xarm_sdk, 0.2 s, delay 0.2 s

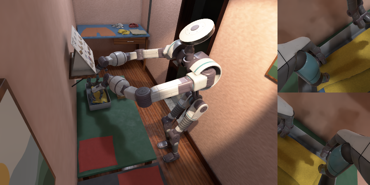R 833 -396 98, 1 1 -100, 99 14 1, 22, tips 21 36 153, 30 79 154, 6 79 154. L 820 -215 59, 1 0 -100, -100 4 -1, 29, tips 21 -33 153, 30 -83 154, 6 -83 154. Base. Camera 861 1038 1110, -27 -74 -62, -96 29 7
right.set_servo_cartesian([833.5, -396.1, 97.9, 179.4, -0.6, 98.0])
right.set_gripper_position(161)
right.move_thumb(21.2, 36.4, 152.8)
right.move_index(30.2, 79.4, 154.3)
right.move_middle(5.9, 79.1, 154.1)
left.set_servo_cartesian([819.8, -215.3, 59.4, -179.5, 0.3, -92.0])
left.set_gripper_position(209)
left.move_thumb(21.3, -33.2, 153.1)
left.move_index(30.1, -82.9, 154.5)
left.move_middle(6.1, -83.0, 154.3)
base.move(0.0, 0.0, 0.0)

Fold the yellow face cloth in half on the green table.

right.set_servo_cartesian([833.4, -396.0, 97.8, 179.4, -0.6, 98.0])
right.move_thumb(21.1, 36.3, 153.0)
right.move_middle(5.8, 79.6, 154.0)
left.set_servo_cartesian([811.9, -204.4, 58.4, -177.5, 0.2, -92.0])
left.set_gripper_position(372)
left.move_thumb(21.3, -21.6, 153.1)
left.move_index(30.1, -94.3, 154.5)
left.move_middle(6.1, -94.5, 154.3)
base.move(0.0, 0.1, 0.0)
